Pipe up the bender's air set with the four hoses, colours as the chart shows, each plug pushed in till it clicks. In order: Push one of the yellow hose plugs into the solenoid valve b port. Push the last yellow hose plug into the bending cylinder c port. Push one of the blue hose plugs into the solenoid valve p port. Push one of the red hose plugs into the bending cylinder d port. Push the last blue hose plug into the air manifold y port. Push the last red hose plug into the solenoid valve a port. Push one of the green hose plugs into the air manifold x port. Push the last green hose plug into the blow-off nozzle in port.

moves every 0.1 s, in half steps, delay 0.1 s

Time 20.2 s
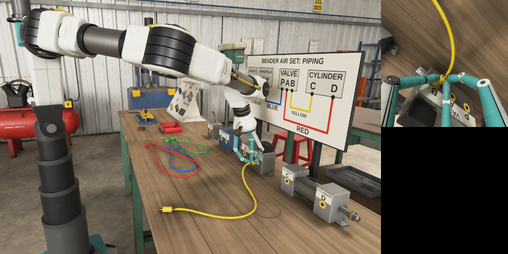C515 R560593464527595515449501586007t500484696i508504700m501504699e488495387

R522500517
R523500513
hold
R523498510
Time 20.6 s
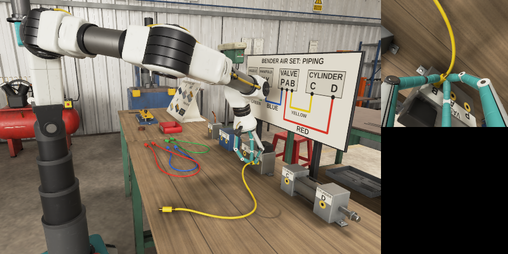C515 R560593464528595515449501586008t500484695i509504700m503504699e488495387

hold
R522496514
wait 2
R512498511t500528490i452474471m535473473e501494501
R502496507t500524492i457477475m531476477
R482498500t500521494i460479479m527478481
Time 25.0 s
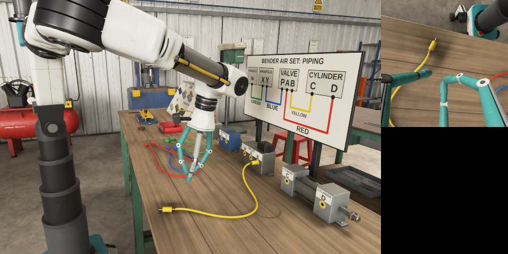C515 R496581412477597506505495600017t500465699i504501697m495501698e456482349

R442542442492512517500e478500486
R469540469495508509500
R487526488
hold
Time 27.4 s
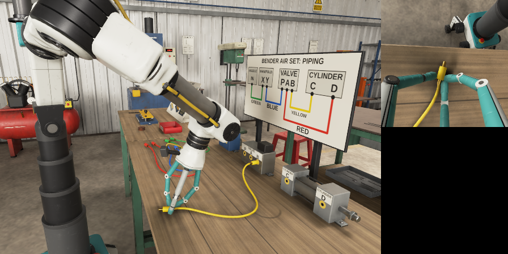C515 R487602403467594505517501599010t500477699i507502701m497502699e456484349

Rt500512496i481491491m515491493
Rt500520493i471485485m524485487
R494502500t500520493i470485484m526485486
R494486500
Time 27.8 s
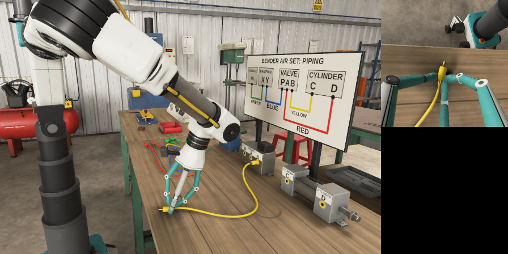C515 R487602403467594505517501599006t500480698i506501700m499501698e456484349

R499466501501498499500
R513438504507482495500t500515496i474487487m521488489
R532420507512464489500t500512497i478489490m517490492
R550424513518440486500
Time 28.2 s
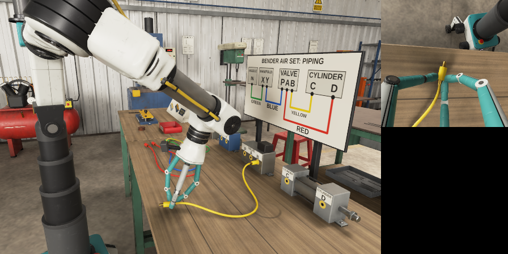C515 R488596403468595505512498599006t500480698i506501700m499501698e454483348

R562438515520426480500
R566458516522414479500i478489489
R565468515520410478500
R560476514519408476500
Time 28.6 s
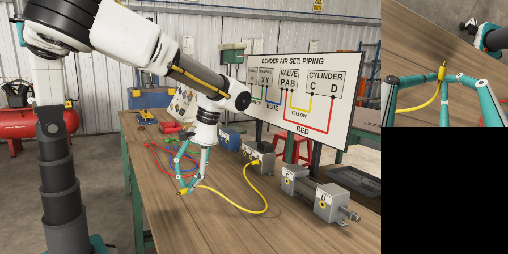C515 R499587405477597505468488594006t500480698i506501700m498501698e453482347

R559480512516408476500t500515496i475488488m520488490
R554484511513408477500t500517495i473486486m523487488
R553486513511406475500t500515496i475488488m520489490
R550488513509406475500t500513496i477488488m519489490
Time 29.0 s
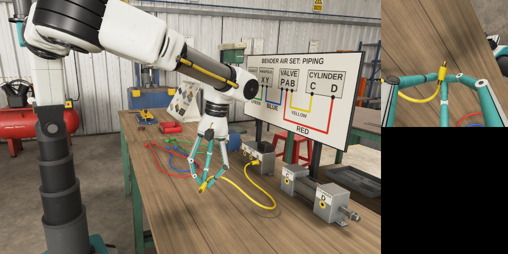C515 R510584407487599504423487562006t500480698i506501700m498501698e455482349

R550488513506406476500t500515496i474487487m522488489
R550490513503406476500t500518494i471485485m524486487
R552490511500404476500t500519494i470485484m525486486
R550492513497404476500
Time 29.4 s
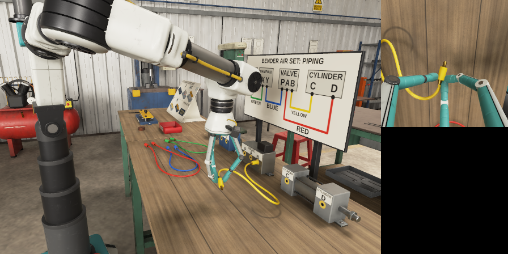C515 R520583409499600504401498511006t500480698i506501700m498501698e457482350

R552492511494406476500
R553494513492406476500
R555496514490406475500
R556498515487406475500t500512497i478489490m518490492
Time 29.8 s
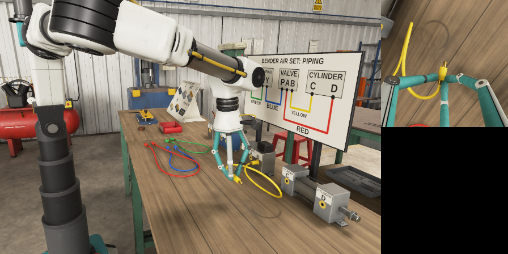C515 R531582411510599504410511457006t500480698i505501700m498501698e459483351

R559500515486406477500t500513496i477488488m519489490
R562500515482408478500t500516495i474487487m522488489
R567504515479410478500t500518494i471485485m524486487
R573508520478412477500t500516495i474487487m522488489e534510528
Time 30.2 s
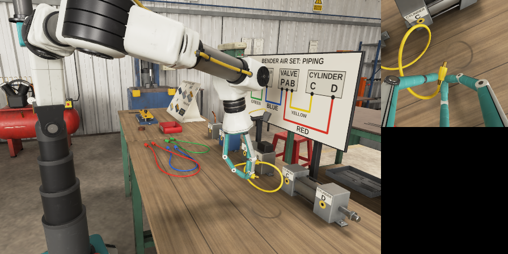C515 R542582414521598504448514416006t500480698i506502700m498501698e462484353

R582516520475416477500t500512496i478489489m518490491e540510533
R585532522478426480500e549510544
R582546522479440484500t500513496i477488488m519489490e552518552
R566548519487462488500e544522547
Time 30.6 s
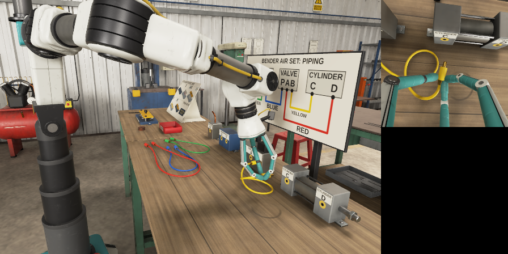C515 R557587417531595503495505400006t500480698i506502700m498501698e469486359

R543540515t500516496i474487487m522488489
R517526508t500518495i471485485m524486487
Rt500512496i478489489m518490491
hold
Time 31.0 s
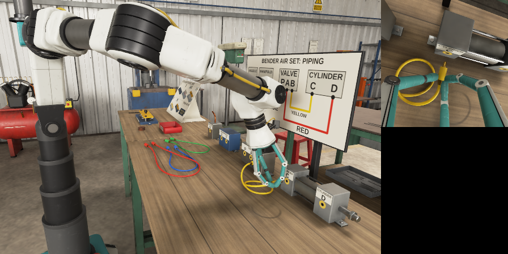C515 R565593419534594503507501400006t500480698i505502700m498501698e475489366

R497496500500500500500
Rt500512497
hold
hold
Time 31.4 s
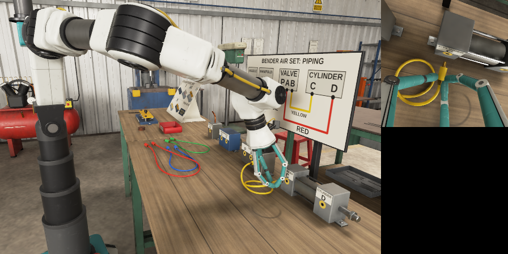C515 R565593419534594503507501400006t500480698i506502700m498501698e475489366

R506496503500496500500
R516496503500494500500
R520496505500494500500
R517496508
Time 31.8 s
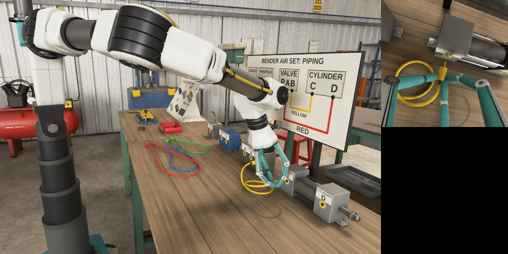C515 R567593419534594504509501400006t500479698i506501700m498501698e476490367

R515496508500498500500
R512494508
R512494508
R513494509
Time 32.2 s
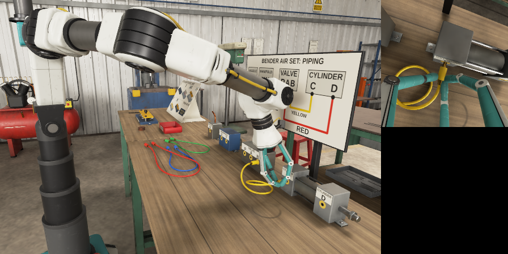C515 R570593420533594504510501401006t500480698i505502700m498501698e477490369

R510494509t500514496i477488488m520489490
Rt500516495i475486487m523487488
Rt500518494i472485485m525486486
Rt500519494i471484484m527485486
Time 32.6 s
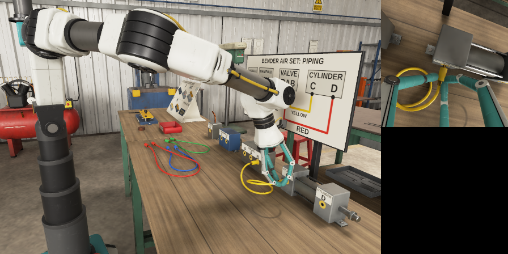C515 R571593421533594504510500401006t500480698i504502700m497501699e478491371

hold
Rt500523492i467481480m532482482
R509494508t500532487i456475470m542476472
R515494511t500533486i455474468m543476470
R519492515t500533486
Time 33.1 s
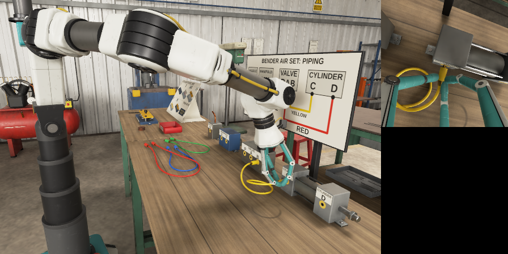C515 R571593421533594504511500401005t500482697i504502700m497501698e479491371

R524492516m544475470
R528490517
R529490518t500531488
R525492514
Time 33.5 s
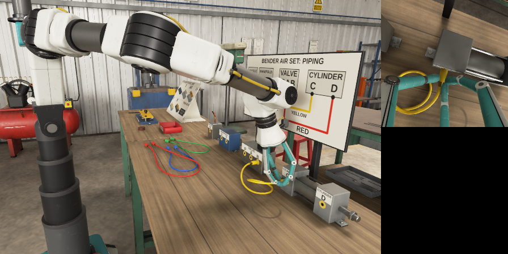C515 R573593422532595503511500401005t500483696i502504700m496503699e480492373

hold
hold
hold
R507492504t500526491i462475474m541476475
R494494495t500522493i466477478m537479479
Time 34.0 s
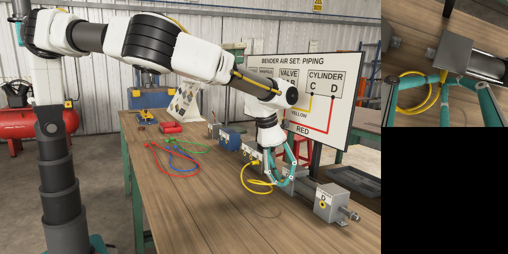C515 R573593422532595503511500401005t500484696i501504699m495503699e481492374

R487496488t500520494i469479480m534480481
R484496488t500518495i471481482m531482483
R485496489t500518495i471482483m529484485
Rt500518495i472484484m527485486
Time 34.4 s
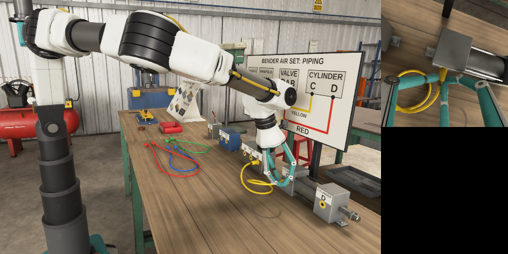C515 R572593421533594505511501401005t500481697i504502700m497501699e479491371

Rt500518495m525486487
Rt500518495i472486485m524487487
Rt500518495
R490496496499500501500t500492500i497500498m501500498
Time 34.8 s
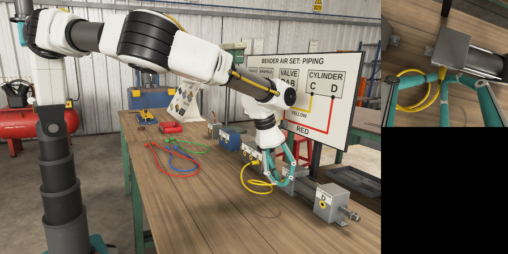C515 R572593421534594505510501401006t500480698i506501700m499500699e478491370

Rt500493500
Rt500493500
Rt500491500i495500497
Rt500493501i495499497
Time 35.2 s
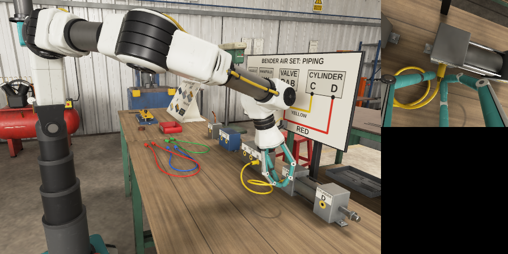C515 R571593420533594504510501401012t500472698i506501700m497500698e478491370

Ri494499497
Rt500499501
Rt500499501
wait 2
R493482499
R489464498
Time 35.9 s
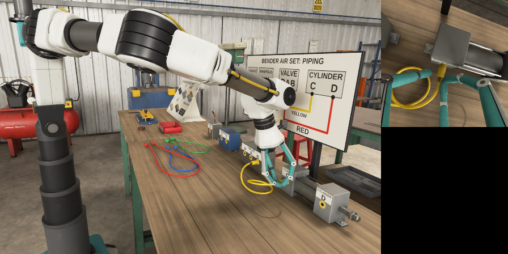C515 R571593420533594504510501401018t500464700i505501698m496500698e478491370

R480436504
R476418518500498500500
R474424560500496500500
R479442602499494501500
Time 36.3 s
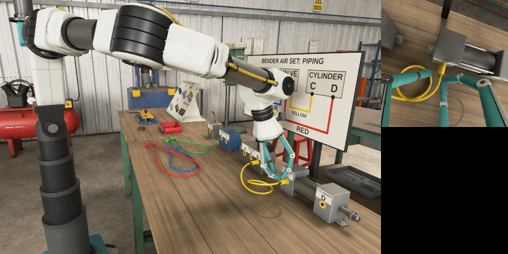C515 R569585420533594504511501401018t500464700i505501698m496500698e476489367

R483476633499494501500e546500560
R489502641499492501500
R491528624
R491546600500496500500
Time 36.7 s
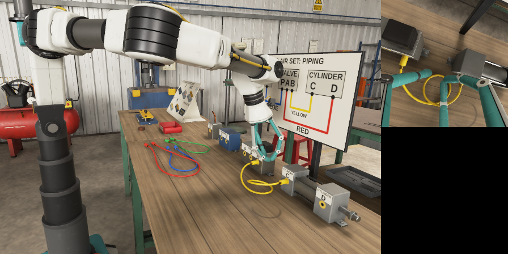C515 R566579440533594505514501401018t500464700i505501698m496500698e481488374

R494552564500498500500
R495546533
R496526510
hold
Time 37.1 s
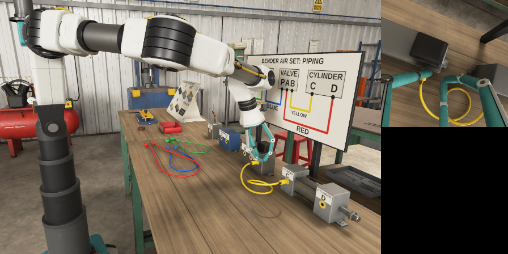C515 R565587453532595505516500401017t500465700i505501698m496500698e487491384

Rt500498500
hold
R499498501t500497500
R497494500t500496500
R493480499
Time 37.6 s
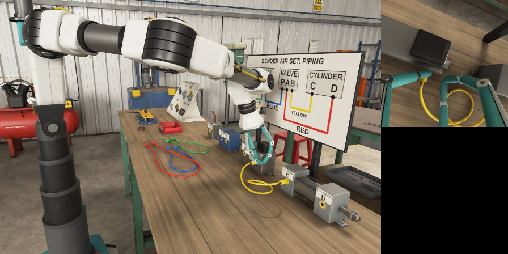C515 R565589453532595506516500401017t500464699i505501698m496500698e487492384

R486462498500498500500
R464438508499490501500t500500501
R439426526497480503500t500502500
R412432556495466506500t500503500
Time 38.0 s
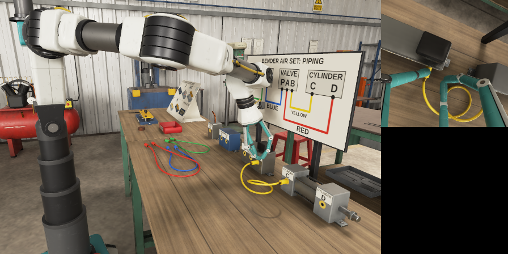C515 R562583454532595506519500402019t500462700i505501698m496500698e486490382

R397450579493454507500
R389470597492444509500e511492518
R391480601493438510500e516496527
R394488601495432509500e517498532
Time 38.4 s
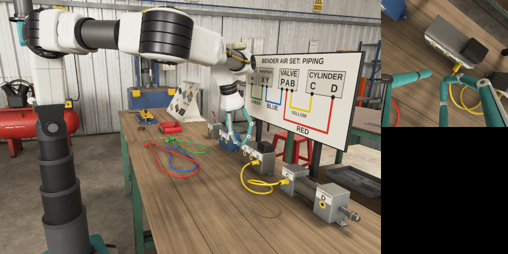C515 R545575467526596511545498411018t500464700i505501698m496500698e486488381

R396494598498428509500e517504534
R398500599499426507500e519506539
R399502598502426507500
R400506596503426505500
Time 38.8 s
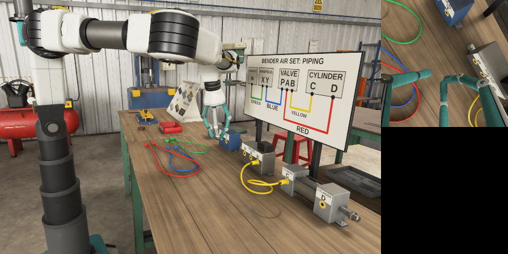C515 R528574484516597518577499437018t500464700i505501698m496500698e489487387

R400508596504426504500
R401512599507428501500
R399518600508430500500
R397524603511434499500e518524564
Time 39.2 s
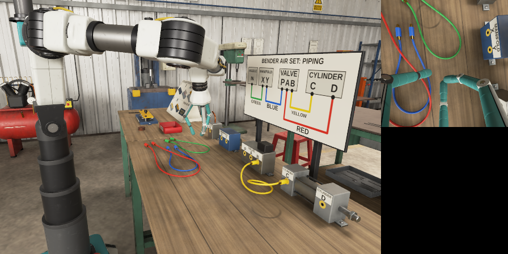C515 R510576501505597524597502475018t500464700i505501698m496500698e493490396

R397530603511438499500
R403540599510448498500
R414548587510458498500
R439550559507472498500
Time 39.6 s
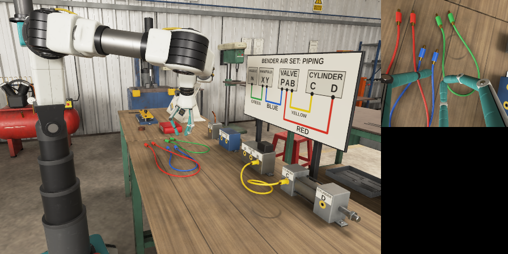C515 R493582519496595530599501510018t500464700i505501698m496500698e496494409

R464544535506482500500
R484528512
hold
hold
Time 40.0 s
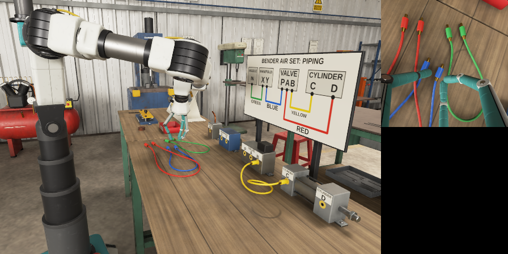C515 R487589525493595532598501521018t500464700i505501698m496500698e496500416

hold
R500522500500508500500t500503500i499501501m500502502
R501546501500516500500t500505500i497500501m502501502
R499562501t500505500
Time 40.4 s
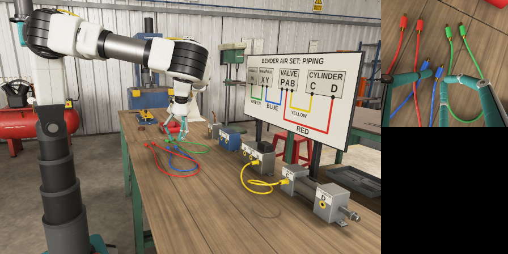C515 R487591525493594532598501519018t500466700i506502699m495501699e496500416

R496560502t500505500
R494546500501504499500t500505500
R493534499t500505500
Rt500505500
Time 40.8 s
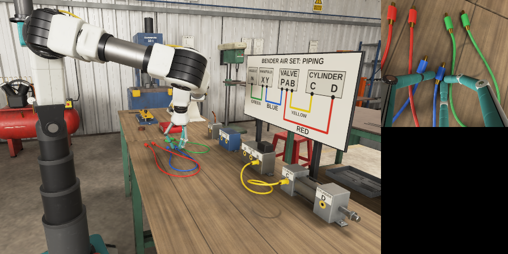C515 R487601525495594533599501514012t500473700i506502700m496501700e495505417

R496508499t500505500
Rt500501500i497500499
Rt500508497i487494494m510494495
Rt500516495i477488489m520488490
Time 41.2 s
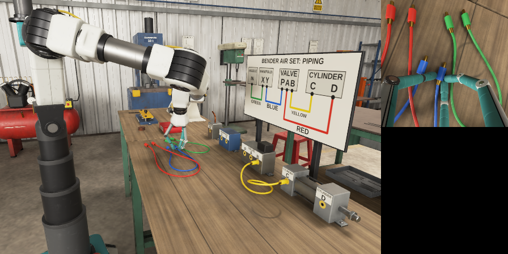C515 R487602525495594533599500513010t500476700i507502700m497501699e495506417

Rt500522493i470485484m527485485
hold
R496502499m526486486
R497486500
R500466497t500519494
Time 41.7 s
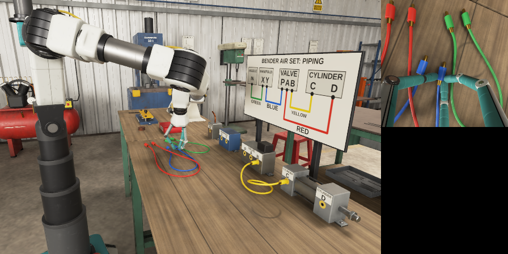C515 R487602525495594533599500513006t500479698i506501699m498500698e495506417

R512436484497510500500t500515495i474487487m522488488e506460478
R527414467494524500500t500512497i478490490m518490491e505448464
R548416446490544502500
R564430431489560503500
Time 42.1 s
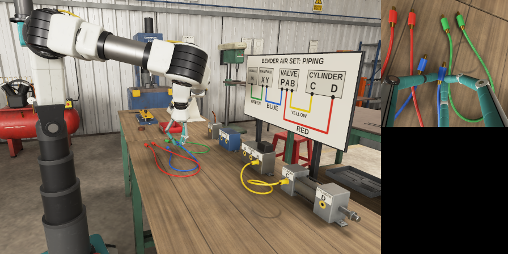C515 R489594523497595532600501508006t500479698i506501700m498501698e496501414

R574450424488572505500
R574464424489580503500
R571474427489584501500
R568480430491586498500
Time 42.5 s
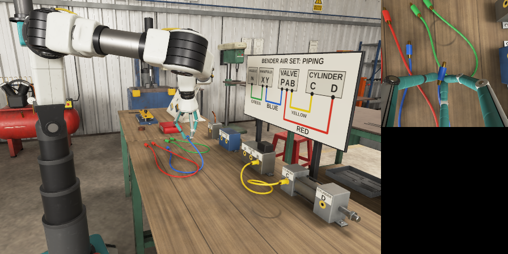C515 R502584510506597525595502470007t500479698i506501700m498500698e495494405

R570484431494586495500t500515495i476488488m521489489
R571488432497586495500t500517495i473487487m524487488e493484469
R574494429500584492500t500519494i471485485m526486486
R578498431502584491500t500517495i473487487m523487488
